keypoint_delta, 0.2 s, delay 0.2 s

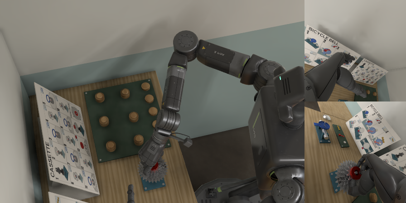R 27 1579 681, 0 100 1, -59 1 -80, 28, tips 16 17 107, 16 77 108, 6 43 74, -10 40 66, -22 39 60. L -92 1287 444, -35 34 87, 79 -39 47, 96, tips 15 12 123, 21 -106 124, 4 -106 125, -13 -107 122, -28 -104 102. Base. Camera 1703, 1 85 52, 100 -1 0

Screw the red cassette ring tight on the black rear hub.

R497499500473500503528500493t499500500i500499499m500500499r500500500l500500500 L500500499500500500500501500 B500500500
